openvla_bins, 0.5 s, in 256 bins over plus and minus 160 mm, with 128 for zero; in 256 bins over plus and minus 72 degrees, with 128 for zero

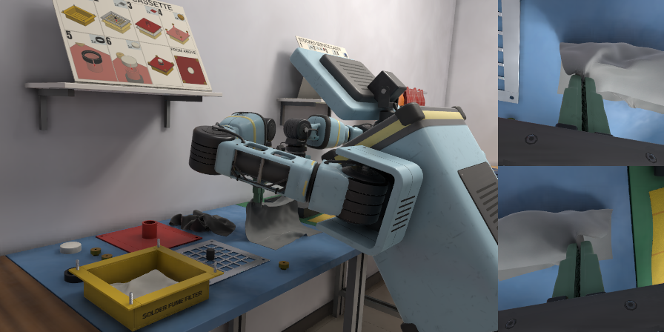R 150 85 1368, -4 99 15, 68 -9 73, 2. L 28 97 1236, -4 99 15, 67 -9 74, 2. Base. Camera 410, 4 -99 -15

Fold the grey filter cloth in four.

117 139 139 128 128 128 0 117 140 139 128 128 128 0 128 128 128
